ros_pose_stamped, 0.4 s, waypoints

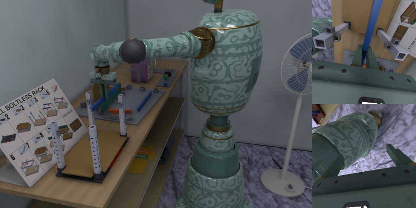R 77 -342 599, 0 49 -87, 1 -87 -49, 110. L 429 410 1023, 1 0 -100, 97 24 1, 12. Base. Camera -418 1367 1566, 46 -78 -42, -86 -50 -2
right_pose: {position: {x: 0.0771, y: -0.3419, z: 0.5993}, orientation: {x: -0.967, y: -0.004, z: 0.001, w: 0.255}}
right_gripper: {position: 0.1100}
left_pose: {position: {x: 0.4290, y: 0.4096, z: 1.0233}, orientation: {x: 0.617, y: 0.787, z: 0.002, w: 0.002}}
left_gripper: {position: 0.0116}
base: {forward: 0.0000, left: 0.0000, turn_left: 0.000}

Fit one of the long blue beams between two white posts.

right_pose: {position: {x: 0.0771, y: -0.3420, z: 0.5993}, orientation: {x: -0.967, y: -0.004, z: 0.002, w: 0.255}}
left_pose: {position: {x: 0.4394, y: 0.5572, z: 1.0787}, orientation: {x: 0.596, y: 0.803, z: 0.000, w: 0.000}}
left_gripper: {position: 0.0000}
base: {forward: 0.0001, left: -0.0002, turn_left: 0.000}
